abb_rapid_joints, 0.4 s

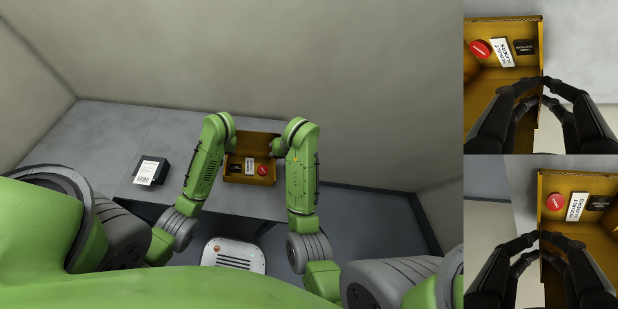R joints -14 -22 63 88 127 134 44, 502 -111 167, 38 3 -93, -14 99 -2, 0, tips 19 -7 147, 18 6 146, -18 6 147, -18 -7 146. L joints -17 -22 60 92 119 139 51, 486 105 167, 38 2 -93, -1 100 2, 0, tips 18 9 146, 18 -5 145, -18 -9 147, -18 5 147. Torso joints 766. Base. Head 10 58. Camera 100 12 749, 52 9 -85, 17 -98 0
T_ROB_R: MoveAbsJ [-13.5,-22.4,62.5,87.7,126.9,134.0,44.2], vmax, fine, tool0;
T_ROB_R: g_MoveTo 0.0;
T_ROB_R: Set_thumb [18.7,-7.5,146.9];
T_ROB_R: Set_index [18.4,5.9,145.8];
T_ROB_R: Set_middle [-18.4,6.5,146.5];
T_ROB_R: Set_ring [-18.4,-7.3,146.0];
T_ROB_L: MoveAbsJ [-17.4,-22.5,59.7,92.1,119.0,138.6,51.1], vmax, fine, tool0;
T_ROB_L: g_MoveTo 0.0;
T_ROB_L: Set_thumb [18.5,9.1,146.2];
T_ROB_L: Set_index [18.4,-4.7,145.1];
T_ROB_L: Set_middle [-18.4,-8.6,146.5];
T_ROB_L: Set_ring [-18.4,5.2,146.5];
Set_torso [766.3];
Set_base [0.0,0.0,0.0];
Set_head [10.1,57.9];

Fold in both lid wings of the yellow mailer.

T_ROB_R: MoveAbsJ [-19.5,-33.9,40.1,114.8,139.7,96.5,78.4], vmax, fine, tool0;
T_ROB_R: g_MoveTo 0.4;
T_ROB_R: Set_thumb [18.5,6.0,140.0];
T_ROB_R: Set_index [18.4,-10.2,137.5];
T_ROB_R: Set_middle [-18.4,-10.0,138.0];
T_ROB_R: Set_ring [-18.4,7.5,138.8];
T_ROB_L: MoveAbsJ [-28.7,-31.0,36.0,117.2,125.3,103.6,89.9], vmax, fine, tool0;
T_ROB_L: Set_thumb [18.4,-1.8,141.3];
T_ROB_L: Set_index [18.4,7.4,139.1];
T_ROB_L: Set_middle [-18.4,7.8,138.8];
T_ROB_L: Set_ring [-18.4,-10.3,138.8];
Set_torso [765.0];
Set_head [10.0,57.9];
